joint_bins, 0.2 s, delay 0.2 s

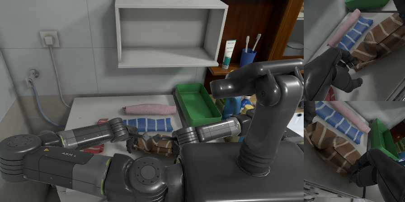R joints 76 2 -93 112 35 -107 106, 367 85 48, 5 0 -100, 100 -6 5, 0, tips 16 38 124, 24 50 126, 3 49 126, -12 47 121, -28 49 110. L joints 102 78 -119 131 47 -45 52, 397 272 49, 4 -2 -100, -95 31 -5, 37, tips 16 -21 124, 21 -73 124, 4 -73 125, -12 -68 122, -28 -72 109. Torso joints 292. Base. Camera -301 249 786, 81 -7 -58, -6 -100 3

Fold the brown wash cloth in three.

128 128 128 128 128 128 128 0 128 128 128 128 128 128 128 128 128 128 128 128 128 128 128 128 129 128 128 129 128 127 95 128 128 128 128 132 129 128 130 128 128 128 128 128 128 128 128 128 128 128
